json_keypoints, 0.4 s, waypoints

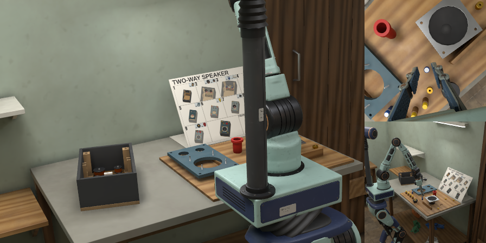R 397 -190 87, 22 -12 -97, -49 -87 0, 36. Base. Camera -1165 812 796, 87 -39 -31, -43 -90 -7
{"arm": {"points": [370.7, -175.6, 202.7, 411.1, -166.0, 86.6, 383.7, -214.8, 86.6]}, "base": [0.0, 0.0, 0.000]}

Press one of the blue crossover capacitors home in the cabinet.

{"arm": {"points": [370.4, -174.2, 200.7, 411.1, -164.6, 84.8, 383.7, -213.4, 84.7]}, "base": [0.0, -0.1, 0.000]}
